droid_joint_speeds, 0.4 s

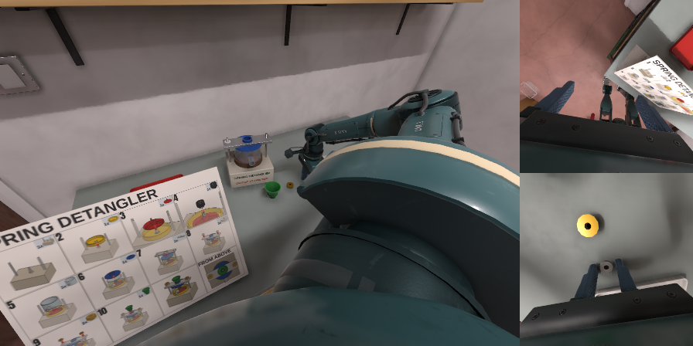R joints 80 93 -114 81 -83 56 -67, 293 -620 12, 1 0 -100, 79 -61 0, 33. L joints 132 42 -112 89 -60 98 -136, 464 230 390, 0 0 -100, 0 -100 0, 110. Torso joints 456. Base. Head -51 41. Camera 82 -65 551, 47 -58 -66, -78 -63 0

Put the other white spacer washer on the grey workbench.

[0.18, 0.20, 0.46, 0.27, -0.22, 0.61, 0.14, 0.70, 0.00, 0.00, 0.00, 0.00, 0.00, 0.00, 0.00, 0.00, 0.000, 0.000, 0.000, 0.000, 0.00, 0.00]
